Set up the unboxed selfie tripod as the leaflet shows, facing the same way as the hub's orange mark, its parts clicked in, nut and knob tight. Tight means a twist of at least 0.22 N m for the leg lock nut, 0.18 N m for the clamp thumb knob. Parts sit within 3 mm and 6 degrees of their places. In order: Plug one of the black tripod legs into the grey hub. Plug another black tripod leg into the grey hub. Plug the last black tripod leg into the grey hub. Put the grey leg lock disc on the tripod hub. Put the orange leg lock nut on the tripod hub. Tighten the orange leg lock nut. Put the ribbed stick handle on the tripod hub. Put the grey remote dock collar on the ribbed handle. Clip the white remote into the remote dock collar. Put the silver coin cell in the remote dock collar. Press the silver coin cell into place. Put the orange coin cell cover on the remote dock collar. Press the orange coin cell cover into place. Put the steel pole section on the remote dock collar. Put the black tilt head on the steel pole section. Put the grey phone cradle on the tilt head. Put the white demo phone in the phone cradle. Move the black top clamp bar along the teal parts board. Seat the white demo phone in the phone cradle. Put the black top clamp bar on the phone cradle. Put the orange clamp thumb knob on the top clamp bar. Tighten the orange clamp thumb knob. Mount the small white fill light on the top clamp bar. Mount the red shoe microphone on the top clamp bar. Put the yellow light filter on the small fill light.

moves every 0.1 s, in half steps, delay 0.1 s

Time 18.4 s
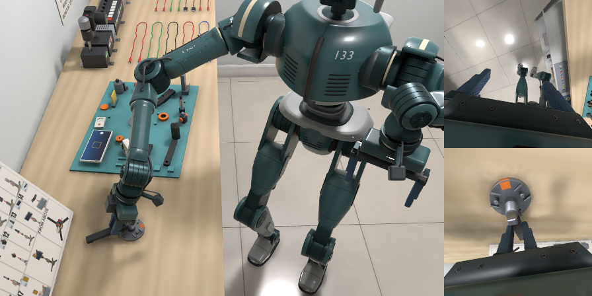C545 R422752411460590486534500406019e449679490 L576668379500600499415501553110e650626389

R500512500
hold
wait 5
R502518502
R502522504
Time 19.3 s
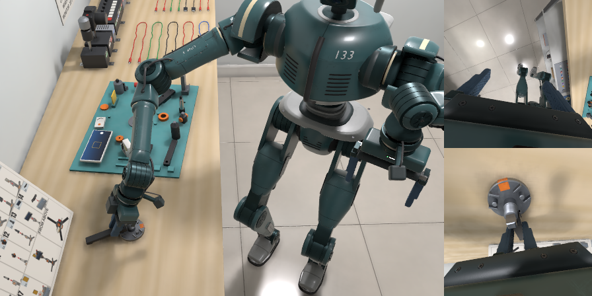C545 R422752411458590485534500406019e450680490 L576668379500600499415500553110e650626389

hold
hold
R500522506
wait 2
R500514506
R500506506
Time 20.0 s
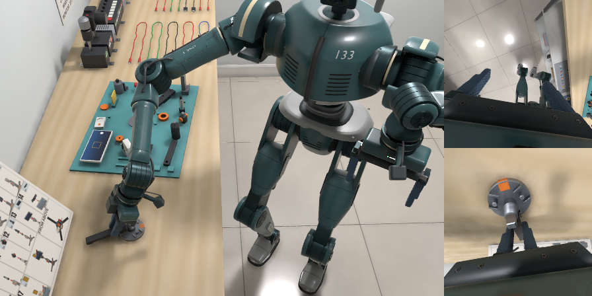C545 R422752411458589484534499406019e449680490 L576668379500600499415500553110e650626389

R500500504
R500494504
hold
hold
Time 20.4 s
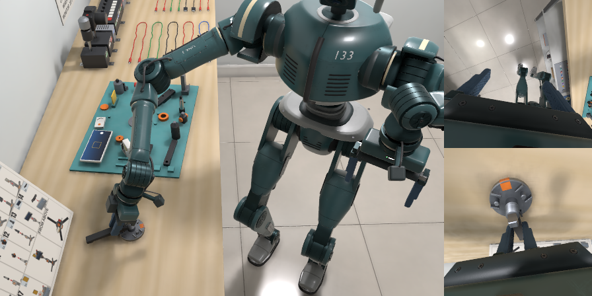C545 R422751412458590485534500406019e449680491 L576668379500600499415500553110e650626389

hold
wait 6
R500500498500500502500
R500500498500500504500
R500502498
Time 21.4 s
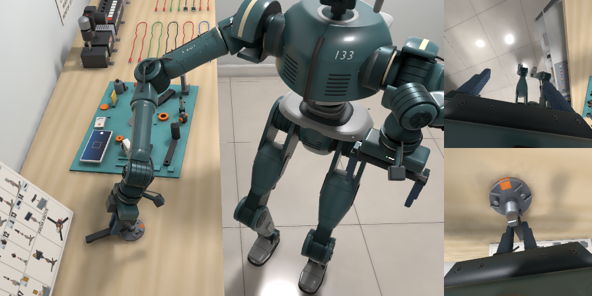C545 R422751411458589485534500406019e449679491 L576668379500600499415501553110e650626389

R496504498
R494508500
R496508500
R500510500
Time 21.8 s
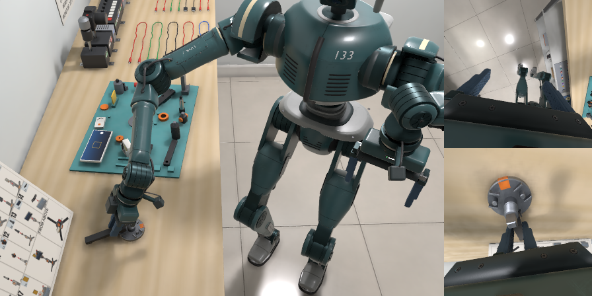C545 R421752411457589485534500406019e450680490 L576668379500600499415500553110e650626389

R502510500
R502510500
R502508500
R502508500
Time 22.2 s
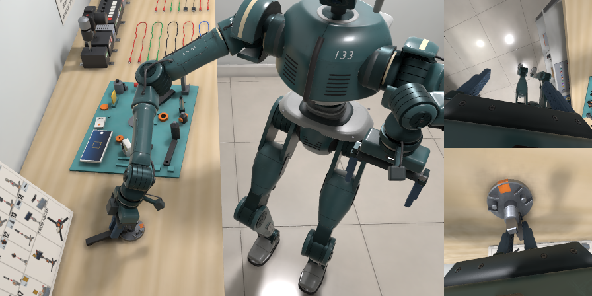C545 R421754411457589485533500406019e450681490 L576668379500600499415500553110e650626389

R502508500
R500500500
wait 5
R500500500500500500512
hold
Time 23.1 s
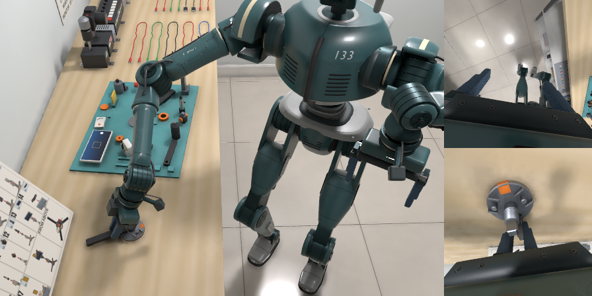C545 R421755411457589485534500406019e450681490 L576668379500600499415500553110e650626389

hold
hold
hold
R500494500
R500484500
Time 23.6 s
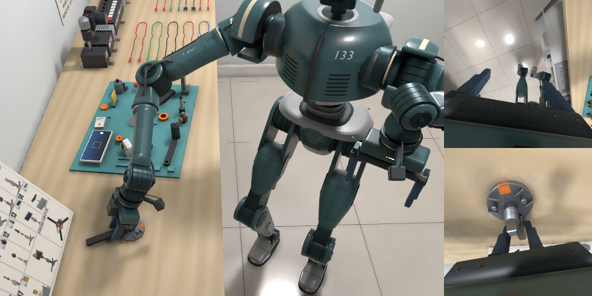C545 R421755411457589485534500406031e450681490 L576668379500600499415500553110e650626389

R502470502500502500500
R502456504500504500503
R505448518496514496500
R515446533492526490500
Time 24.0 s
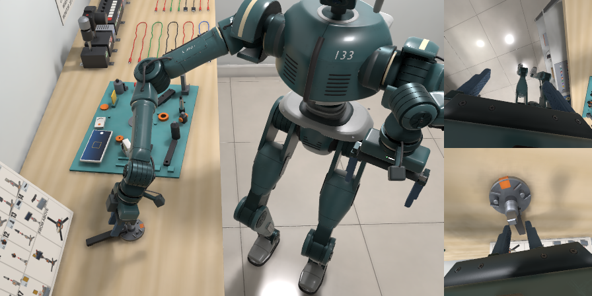C545 R422749412457589486532500405033e449679491 L576668379500600499415500553110e650626389

R524454555489540483500
R531460569485554479500
R536470580483562477500
R538476584485566477500
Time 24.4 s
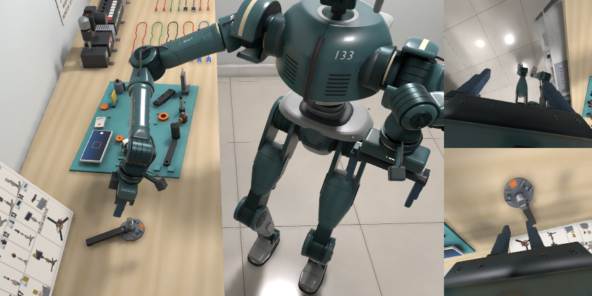C545 R426738422463592489504490401034e445675502 L576668379500600499415500553110e650626389

R538482586487568477500
R540488584489568479500
R540494584491568480500
R538500586493568480500
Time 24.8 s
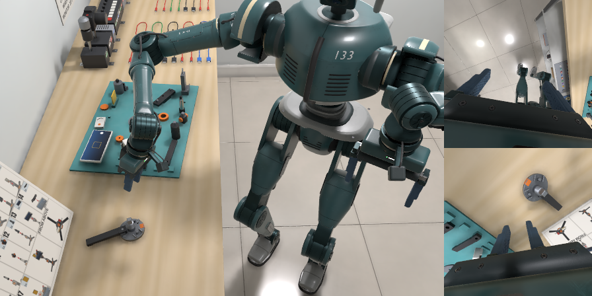C545 R434734440473596495456483412034e443672517 L576668379500600499415500553110e650626389

R538508584495568482500
R540514584497570484500
R540518584497570484500
R538522584499568484500
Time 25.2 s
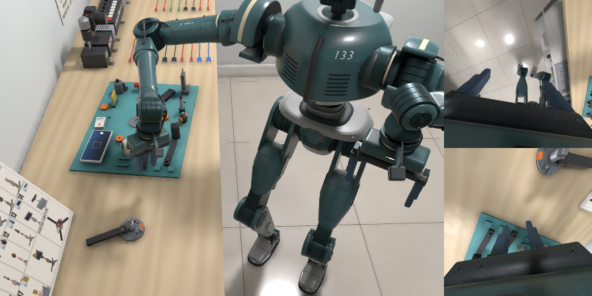C545 R443735458484599501417487446034e444669531 L576668379500600499415500553110e650626389

R538530584503570486500
R538536582505568486500
R535540572505560488500
R527542557504548492500
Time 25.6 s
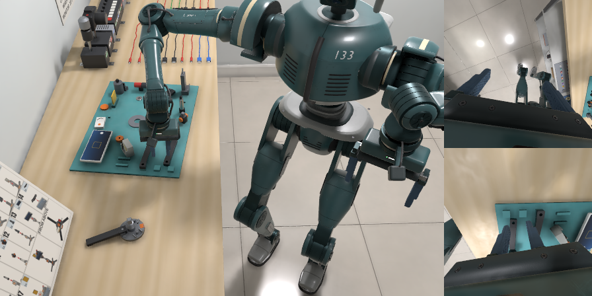C545 R451741476496600506400496494034e447663543 L576668379500600499415500553110e650626389

R518536537504530494500
R507526518502514498500
R502514506500506500500
hold
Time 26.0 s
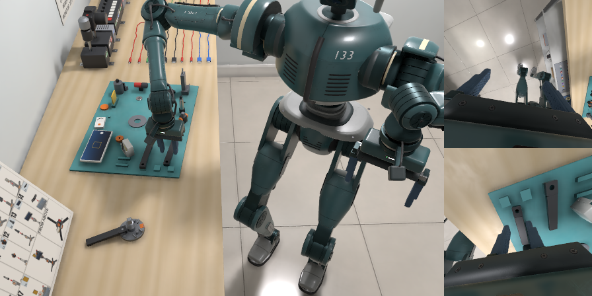C545 R455748484502600509402500518034e449662547 L576668379500600499415500553110e650626389

hold
R500500500
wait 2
R498508500
R494514498500498498500
R494522498
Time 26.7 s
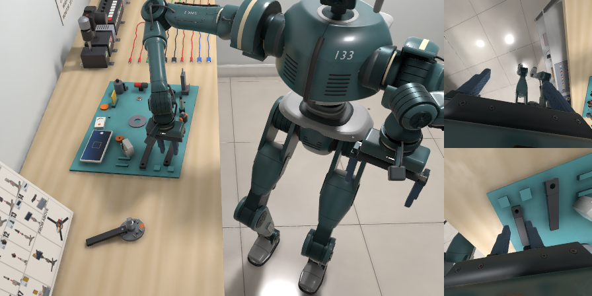C545 R455749484502600509402500519034e449662547 L576668379500600499415500553110e650626389

R496526498
R498522500
R498514500
hold
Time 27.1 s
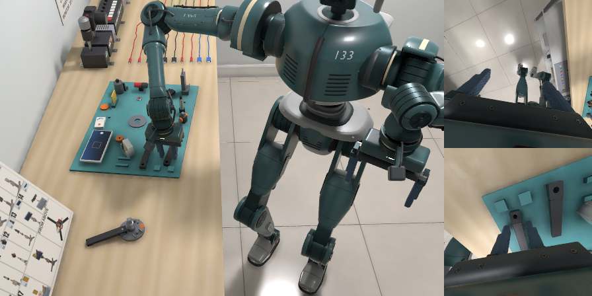C545 R454754484503600509402501519034e448664545 L576668379500600499415500553110e650626389

hold
R500500500500500500466
hold
hold
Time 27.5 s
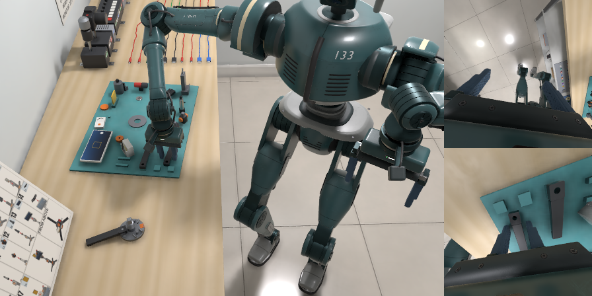C545 R454755484502600509402501519031e448665545 L576668379500600499415500553110e650626389

hold
hold
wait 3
R500490500
R500480498
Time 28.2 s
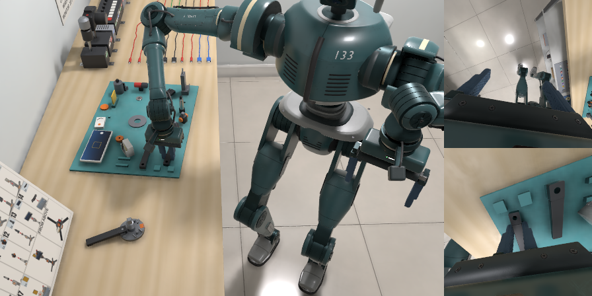C545 R454755484503600509402501519019e448665545 L576668379500600499415500553110e650626389

R497466488
R491460472498500500500
R481466443
R470476413496500500500e483532441
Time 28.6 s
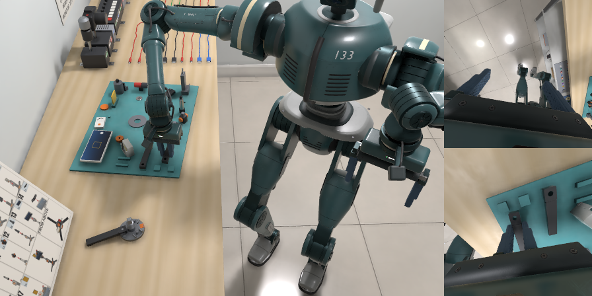C545 R453749481502600508402501519019e448664545 L576668379500600499415500553110e650626389

R463486390496500502500e480540417
R460492378496500502500
R460494374494500502500
R460494374494500504500
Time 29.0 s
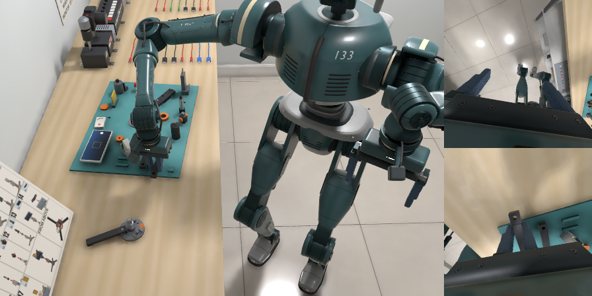C545 R445745456503600505402502518019e444674523 L576668379500600499415501553110e650626389

R461498380494498504500
R463502390494498504500
R474514421
R482524449496500502500
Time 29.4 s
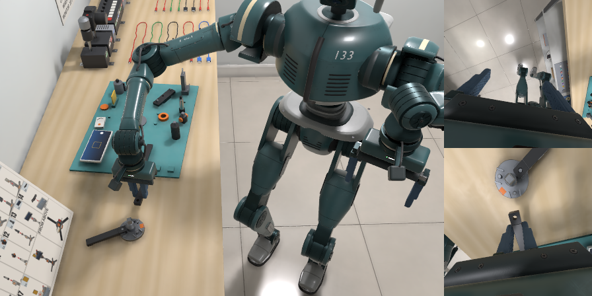C545 R438745434501600502402501518019e445678506 L576668379500600499415501553110e650626389

R489526475
R496520492
R500512500
hold
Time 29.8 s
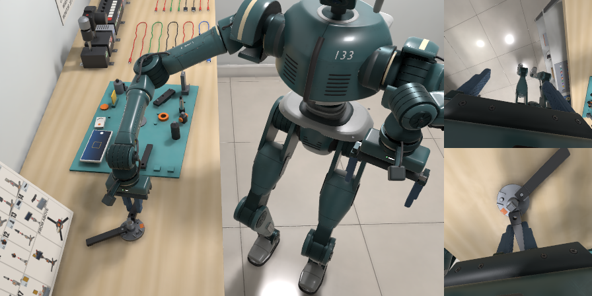C545 R435749427501600500402501518019e447681499 L576668379500600499415501553110e650626389

hold
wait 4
R500502500
R500508500
R500512500500498500500
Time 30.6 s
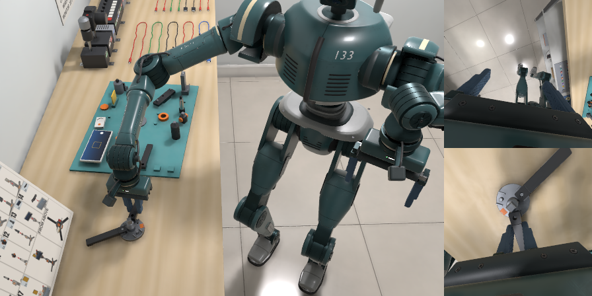C545 R435750427501600500402501518019e447681499 L576668379500600499415500553110e650626389

R500512502
R500510502
R500508504
R502508502
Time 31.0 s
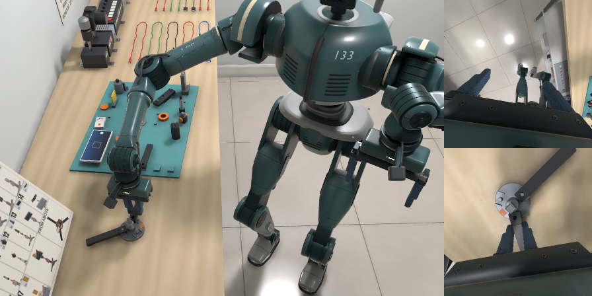C545 R435752427501600500401501517019e448682499 L576668379500600499415500553110e650626389

R500510502
R500512500
R500510500
R500508500
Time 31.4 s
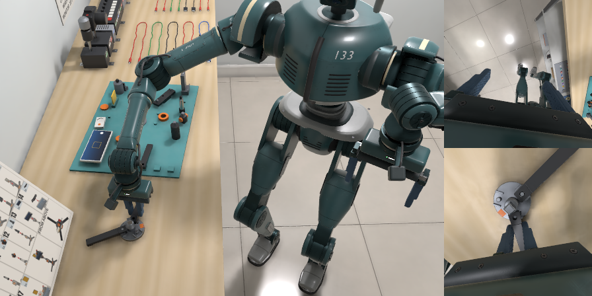C545 R435754427501600500401501517019e448683499 L576668379500600499415500553110e650626389

R500508500
R500508500
R500500500
hold
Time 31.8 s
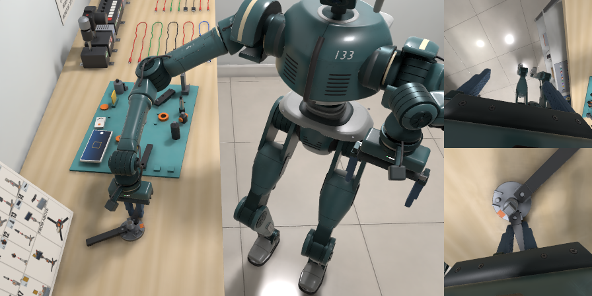C545 R435755427501600500401501517019e448683499 L576668379500600499415500553110e650626389

hold
hold
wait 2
R500500500500500500512
hold
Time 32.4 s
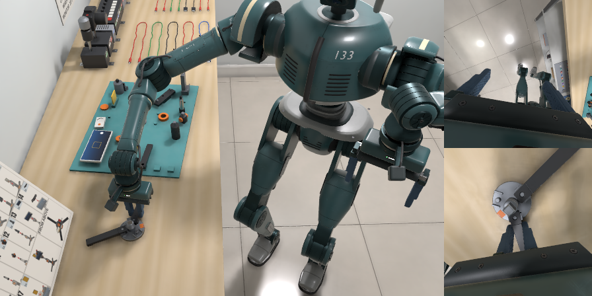C545 R435755427501600500401501517019e448683499 L576668379500600499415500553110e650626389

hold
hold
R500498500
R500490500
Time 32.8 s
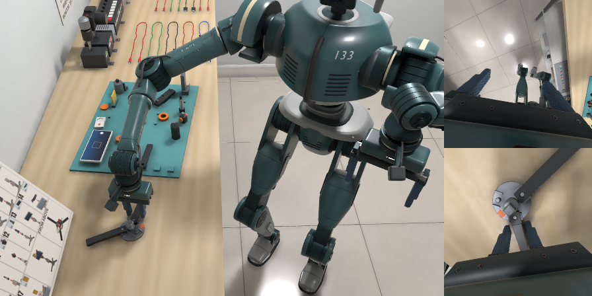C545 R435755427501600500401501517031e448683499 L576668379500600499415500553110e650626389

R500480502
R499470514
R499464532500498500503
R499466564
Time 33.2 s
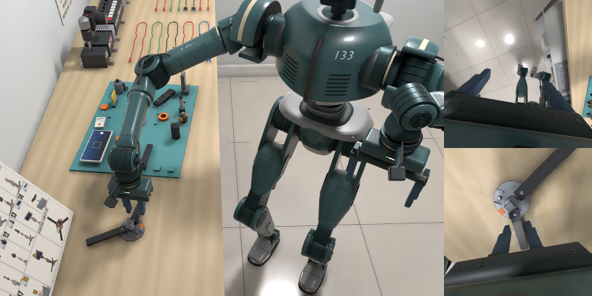C545 R435752429500600500401500517031e447682501 L576668379500600499415500553110e650626389

R500474594500496500500
R501484616500496500500
R502490628500496500500
R502492632500494498500
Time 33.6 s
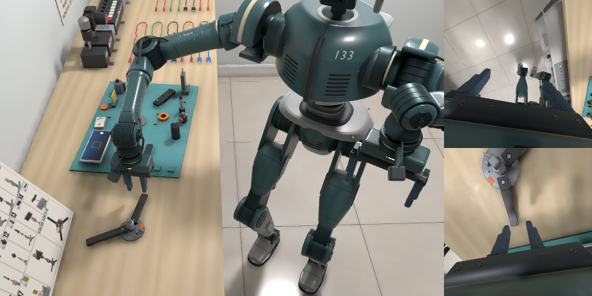C545 R435746447500600500401500514034e444676520 L576668379500600499415500553110e650626389

R500494626502494498500
R501502606502496498500
R500510578
R500514546500498500500
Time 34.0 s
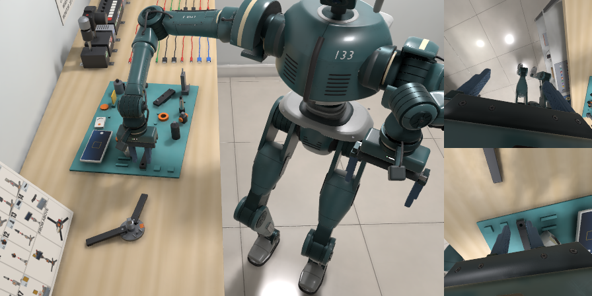C545 R436745473500600500401500511034e447664542 L576668379500600499415500553110e650626389

R501512520
R500508506
R500504502
hold
